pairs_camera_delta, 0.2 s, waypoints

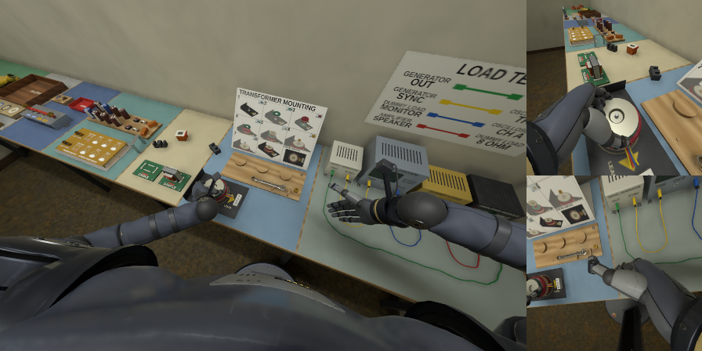R 196 109 531, -81 32 49, 49 -7 87, 30, tips 86 61 87, 21 106 124, 4 107 125, -13 107 121, -29 103 103. L -215 51 752, 25 -1 97, 90 36 -23, 57, tips 15 1 124, 15 -96 126, 6 -45 63, -10 -43 56, -22 -42 51. Base. Head 10 57. Camera 734, 0 -54 -84

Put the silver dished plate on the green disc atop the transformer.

R: position x=+0 y=+0 z=+0 grip=-1 thumb thumb_x=+0 thumb_y=+0 thumb_z=+0 index index_x=+0 index_y=-1 index_z=+0 middle middle_x=+0 middle_y=+0 middle_z=+0 ring ring_x=+0 ring_y=+0 ring_z=+0 little little_x=+1 little_y=+1 little_z=-1 | L: position x=+0 y=+0 z=+0 grip=+1 thumb thumb_x=+0 thumb_y=+2 thumb_z=+0 index index_x=-1 index_y=-2 index_z=+0 middle middle_x=+0 middle_y=+0 middle_z=+0 ring ring_x=+0 ring_y=+0 ring_z=+0 little little_x=+0 little_y=+0 little_z=+0 | base forward=+0 left=+0 turn_left=+0.0 | head pan=+0.0 tilt=-0.1
